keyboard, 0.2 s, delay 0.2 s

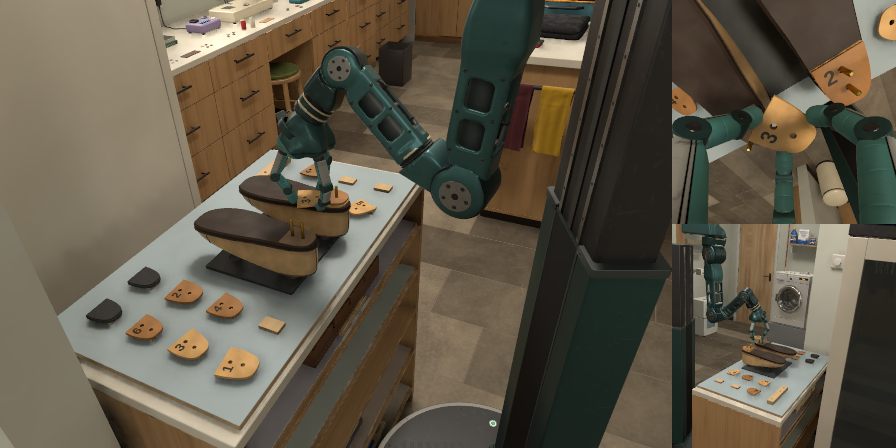R -70 497 821, -1 100 -1, 100 1 3, 48, tips 0 -31 152, 28 16 152, -28 16 152. Base. Camera 664, -3 57 82, 100 5 0

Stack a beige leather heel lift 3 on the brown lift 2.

> d9 w17 e8 x15
